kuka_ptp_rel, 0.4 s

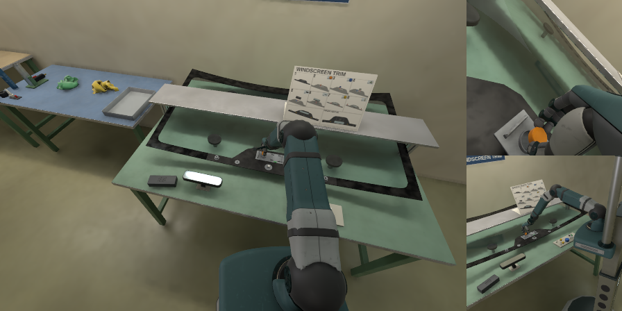R joints 6 69 75 -1 0, 740 -51 901, 0 0 -100, 100 -9 0, 21, tips 15 29 124, 24 63 125, 6 66 125. Torso joints 802. Base. Camera 17 169 1749, 64 -3 -77, -5 -100 0

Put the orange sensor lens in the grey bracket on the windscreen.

PTP_REL {A1 0.02, A2 1.90, A3 -1.28, A4 -0.49, A5 1.37}
GRIP(6.3)
